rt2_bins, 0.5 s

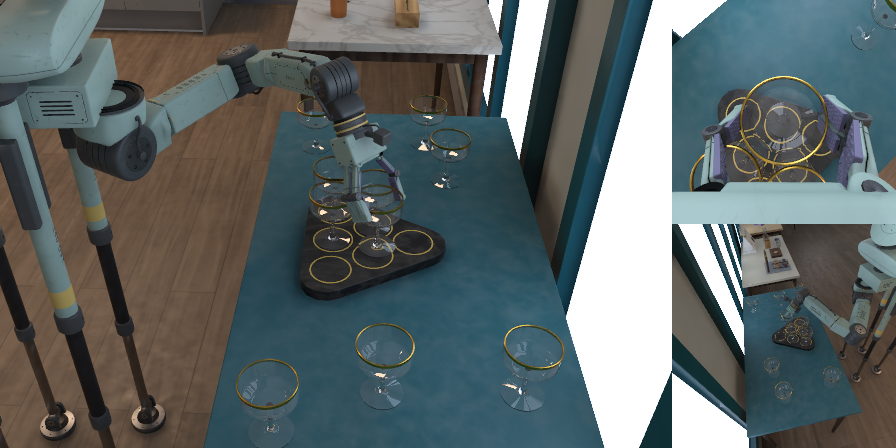R 719 -102 161, 34 -39 -86, -76 -65 0, 90. Base. Camera 575 -1188 933, 4 80 -60, 100 -5 1

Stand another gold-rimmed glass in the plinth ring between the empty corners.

0 127 133 126 129 128 127 72 128 128 128
